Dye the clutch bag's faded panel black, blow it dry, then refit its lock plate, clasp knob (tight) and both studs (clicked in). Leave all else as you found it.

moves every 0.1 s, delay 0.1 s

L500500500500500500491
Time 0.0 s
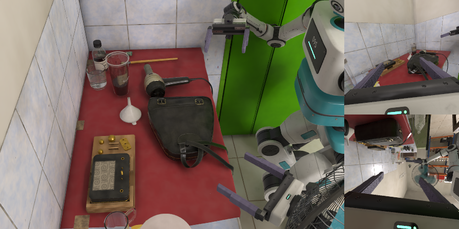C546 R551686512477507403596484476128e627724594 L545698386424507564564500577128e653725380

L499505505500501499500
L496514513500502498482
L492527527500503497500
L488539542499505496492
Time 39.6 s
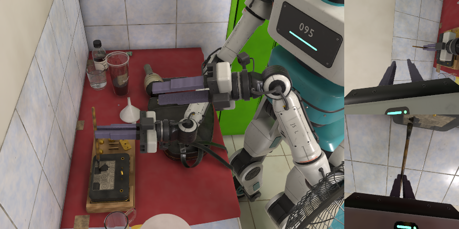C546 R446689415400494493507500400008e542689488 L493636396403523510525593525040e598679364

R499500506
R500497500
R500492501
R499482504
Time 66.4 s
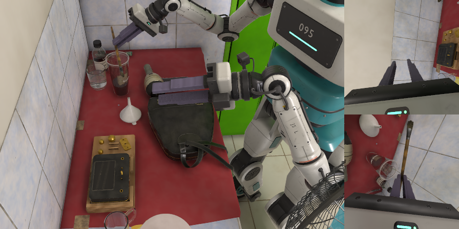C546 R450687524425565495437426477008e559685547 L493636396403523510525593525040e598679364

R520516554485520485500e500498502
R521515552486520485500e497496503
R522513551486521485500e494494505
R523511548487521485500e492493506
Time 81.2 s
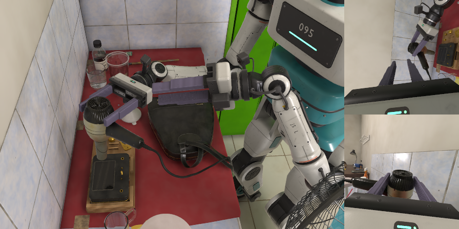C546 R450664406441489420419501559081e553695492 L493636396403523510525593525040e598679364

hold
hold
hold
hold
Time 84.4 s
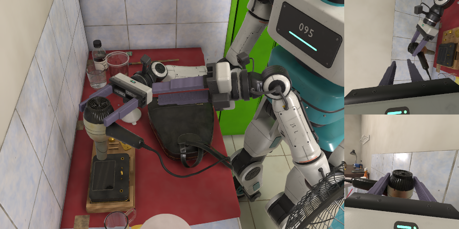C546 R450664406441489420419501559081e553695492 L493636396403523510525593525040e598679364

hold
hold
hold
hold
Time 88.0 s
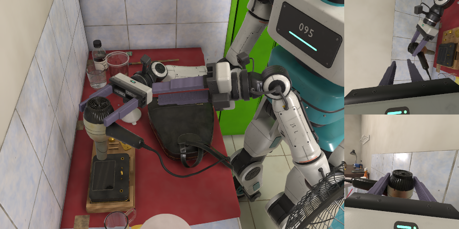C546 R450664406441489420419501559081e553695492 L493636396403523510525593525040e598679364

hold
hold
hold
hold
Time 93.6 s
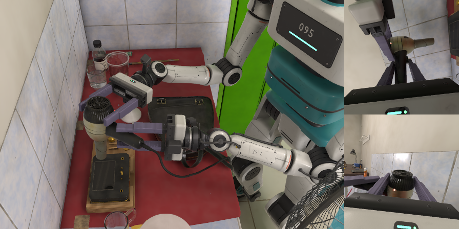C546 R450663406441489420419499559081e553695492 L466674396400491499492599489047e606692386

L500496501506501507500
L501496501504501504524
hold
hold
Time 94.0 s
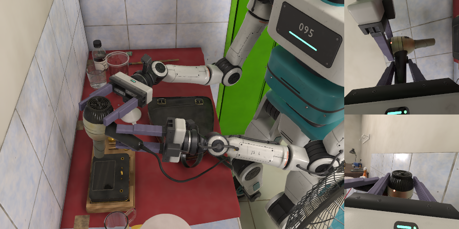C546 R450663406441489420420498559080e553695492 L465674397401487499488599493047e607694394

hold
hold
hold
hold
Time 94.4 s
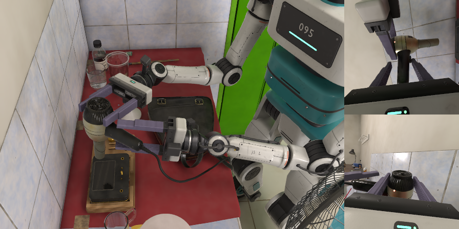C546 R449664406441489420420500560080e553695492 L466673397401485499485599495071e607694394

L504503500499499499500
L509505500497499496500
L518507500494499492500
L525506499492498489500e516499455
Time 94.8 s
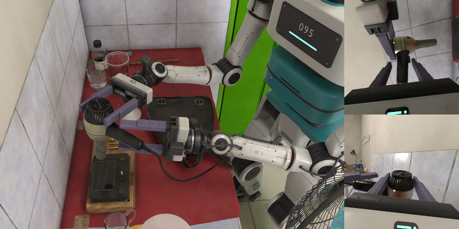C546 R450664406441489420419501559080e553695492 L468674397401489498489599492071e608694392

L527500499494499488500
L526490499499500489495
L523475499506501490500
L520460499513502491500
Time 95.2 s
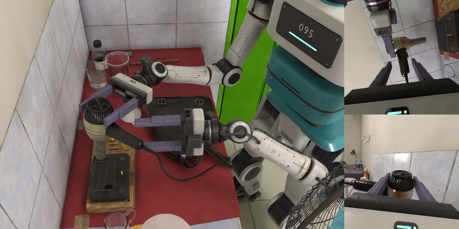C546 R450664406441489420419501559080e553695492 L480671396400506498506599487071e614692374

L518451498516502492500e484481476
L517449498517502493495e480480481
L517450499517502493500e478480486
L516454500515502494495e477480490
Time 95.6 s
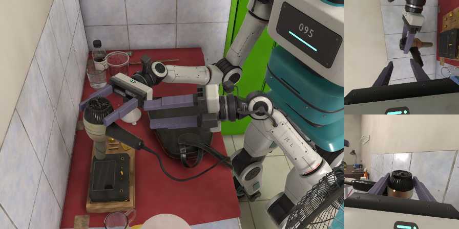C546 R450664406441489420419501559080e553695492 L488650396402518503518598511061e608684363

L512465500511502495500
L508477500508501497495
L504489500
L501497500501500500495
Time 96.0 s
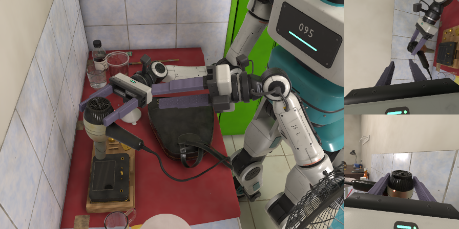C546 R450664406441489420419501559080e553695492 L493637396403523509525594525051e599677360

hold
L500500500500500500495
hold
R500499499
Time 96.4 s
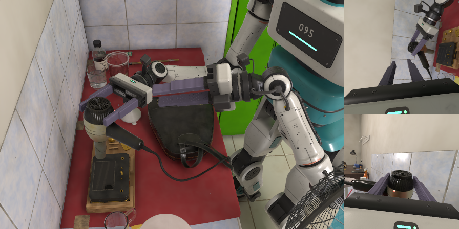C546 R450664406441489420419501559080e553695492 L493637396403523509525593526041e599677360

R499499494
R497498488
R496497484500500499500
R497498482
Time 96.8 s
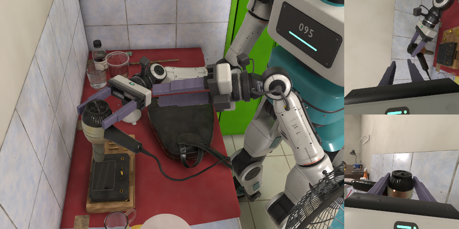C546 R449664402441489420419501559080e552694490 L493637396403523509525593526041e599677360

R497497483499500499500
R498498486
R501498489499500499500
R505498492499500498500
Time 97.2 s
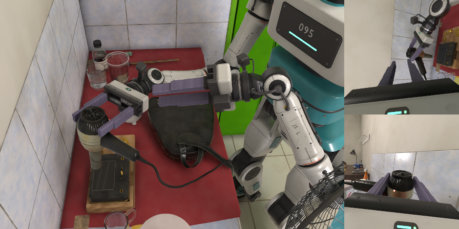C546 R448663395442490419419502558080e550692486 L493637396403523509525593526041e599677360

R508497496
R510498499
R510498501498500499500
R510498501
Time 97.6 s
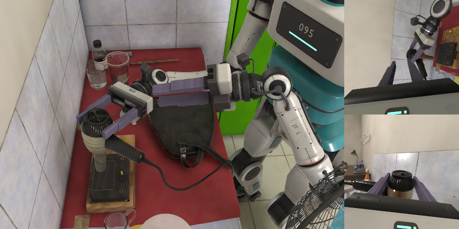C546 R451663394442490419419503558080e552692484 L493637396403523509525593526041e599677360

R509498502
R508499504
R504499506
R501498509
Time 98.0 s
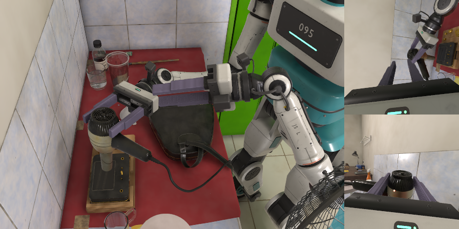C546 R455663395442490419419504558080e556694484 L493637396403523509525593526041e599677360

R499499514e502502506
R498499518e502503509
R498498523e501504514
R498499527e501504517
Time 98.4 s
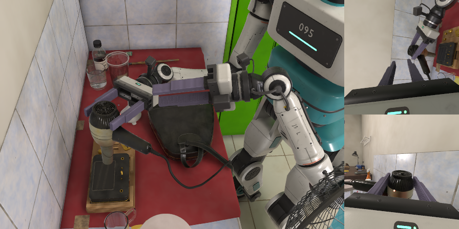C546 R454663402442490419418504558080e557695487 L493637396403523509525593526041e599677360

R498499528
R499499525
R498499520
R498498515
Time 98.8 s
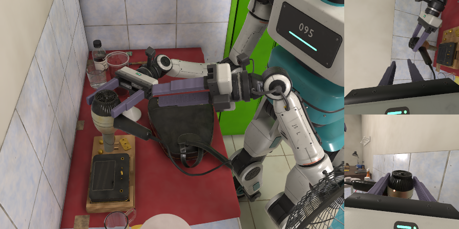C546 R454663413442490419419504558080e557697495 L493637396403523509525593526041e599677360

R498499510
R496499506
R493499504
R491499502
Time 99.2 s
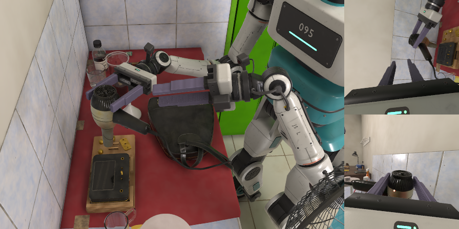C546 R452663417442490419418504558080e556697499 L493637396403523509525593526041e599677360

R491499501
R491498499
R490499499
R491499498
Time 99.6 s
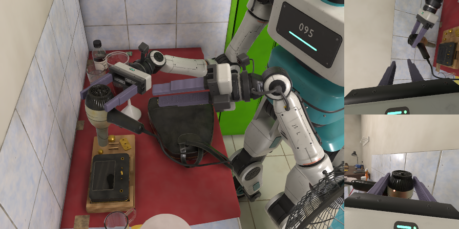C546 R448663417442490419418504558080e553696499 L493637396403523509525593526041e599677360

R492499497
R494499495500501499500
R497498492
R500498489e500499489
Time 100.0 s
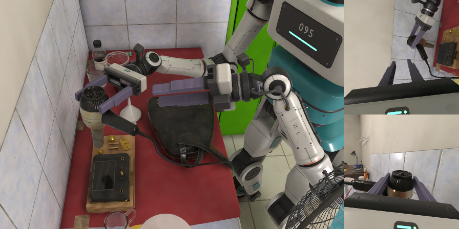C546 R445663416442491419419504558080e550694498 L493637396403523509525593526041e599677361

R502499484e501499487
R502499479e500498485
R502498475e499496482
R502498473e499496480
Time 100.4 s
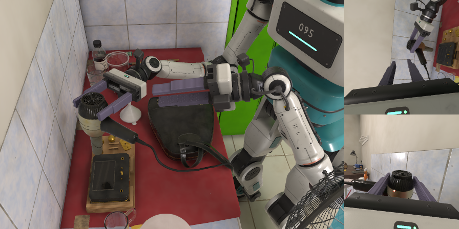C546 R446663408442490419419504558080e549694493 L493637396403523509525593526041e599677360

R502499474e500496481
R502499477e500495484
R502498483e500496488
R502498488e500498491
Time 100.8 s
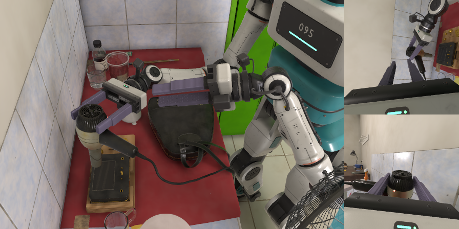C546 R446663397442490419419504558080e549692486 L493637396403523509525593526041e599677361

R504499492e502499493
R506499495e505501495
R507499498e507502497
R509499499e508503498
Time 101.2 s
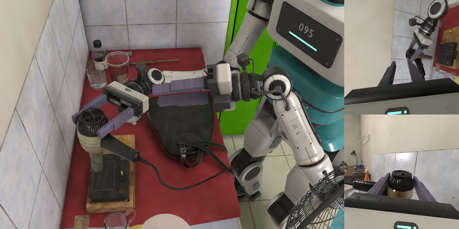C546 R448663394442491419419504558080e550691483 L493637396403523509525593526041e599677361

R510498500e509503498
R510499501e509503498
R509499502e509503500
R509499503e508503500
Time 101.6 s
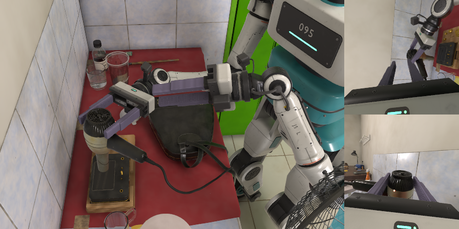C546 R452663394442491419419504558080e554693483 L493637396403523509525593526041e599677360

R507498504e507503501
R504499505499500500500e504503503
R502498509e502502505
R500499513e501503508
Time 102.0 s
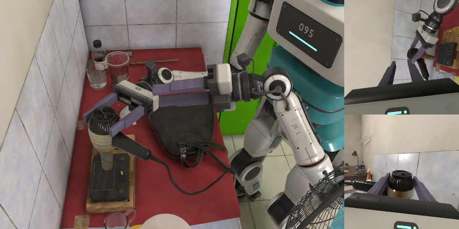C546 R455663396442490419419504558080e557694484 L493637396403523509525593526041e599677360

R499498519e500503512
R498499523e500504515
R498499527e500504518
R498500528e500504519
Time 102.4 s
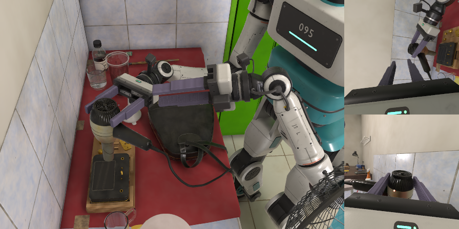C546 R454663405442490419419504558080e557696489 L493637396403523509525593526041e599677360

R498498524e500503516
R498499520e500502512
R499498515e501501509
R499499510e500500506
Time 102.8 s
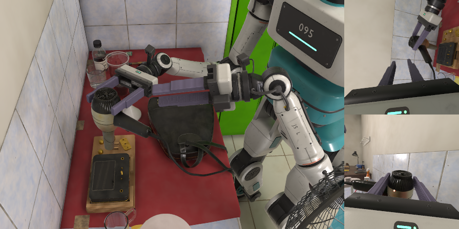C546 R454663415442490419419504558080e557697496 L493637396403523509525593526041e599677360

R496499507e497499503
R493499504e494498501
R491498502e492497500
R490499500e492497499
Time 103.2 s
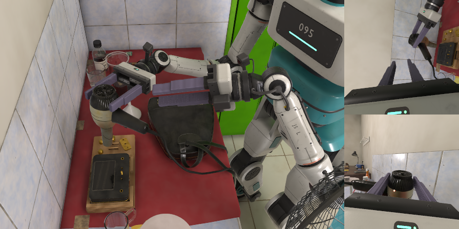C546 R452663417442490419418504558080e556697499 L493637396403523509525593526041e599677360

R490499500e492497498
R491499499e492497497
R491499498e492497496
R492499497e493497496
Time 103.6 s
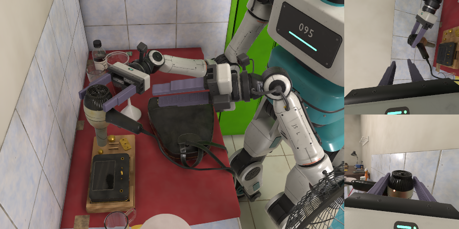C546 R447663417442490419418504558080e552695498 L493637396403523509525593526041e599677361

R495498495e495497495
R498498493e498498494
R500498488e499498491
R501499484e500498488
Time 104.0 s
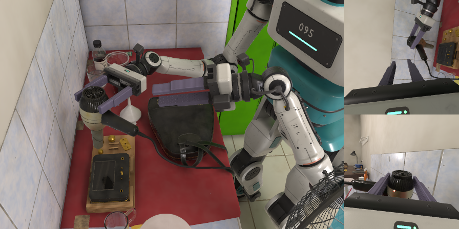C546 R445663415442490419418504558080e550694497 L493637396403523509525593526041e599677360

R501499479e500498485
R502498477e500497484
R502499484e500498488
Re501500495
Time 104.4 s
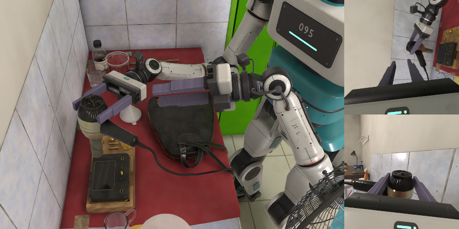C546 R446663405442490419418504558080e549693491 L493637396403523509525593526041e599677361

hold
hold
hold
hold
